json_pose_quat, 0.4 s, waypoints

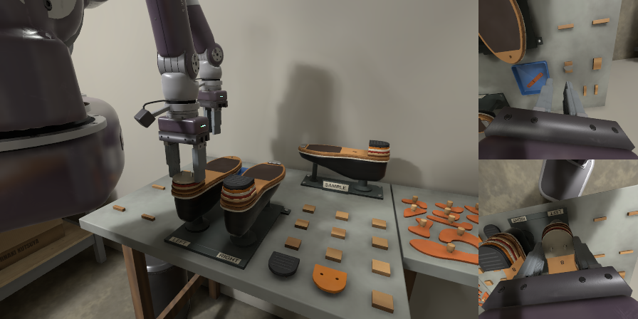R 282 45 155, -1 0 -100, -52 85 0, 57. L 462 276 189, -1 0 -100, -23 97 0, 24. Base. Camera 107 -452 359, 50 80 -32, 85 -53 -1
{"right": {"position": [0.282, 0.045, 0.155], "rotation": [0.004, 0.272, -0.962, -0.001], "gripper": 0.057}, "left": {"position": [0.462, 0.276, 0.189], "rotation": [0.003, 0.118, -0.993, 0.001], "gripper": 0.024}, "base": [0.000, 0.000, 0.000]}

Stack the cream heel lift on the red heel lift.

{"right": {"position": [0.282, 0.045, 0.154], "rotation": [0.005, 0.268, -0.963, 0.000], "gripper": 0.070}}
